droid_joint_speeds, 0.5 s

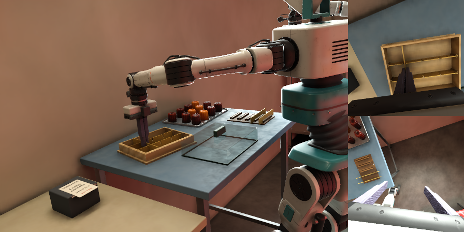R joints 120 54 -101 98 -70 101 -136, 447 -288 256, 0 0 -100, 0 -100 0, 128. L joints 88 84 -98 81 -89 80 11, 396 584 40, 0 0 -100, 24 -97 0, 1. Torso joints 380. Base. Camera -806 1012 508, 87 -41 -28, -45 -89 -10

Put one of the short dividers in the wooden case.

[0.00, 0.00, 0.00, 0.00, 0.00, 0.00, 0.00, 0.00, -0.02, -0.01, -0.01, -0.01, 0.00, -0.03, 0.00, 0.84, 0.000, 0.000, 0.000, 0.000]
